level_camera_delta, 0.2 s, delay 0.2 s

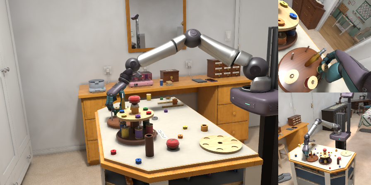R -129 358 1199, 0 100 -1, -85 0 -52, 21, tips 17 29 124, 23 64 125, 6 66 125, -10 42 56, -22 41 51. Base. Camera 432, -1 23 97, 100 5 0

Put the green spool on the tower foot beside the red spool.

R500505501500500500485t500511497i500495498m500493497r500499500l500500500 B500500500
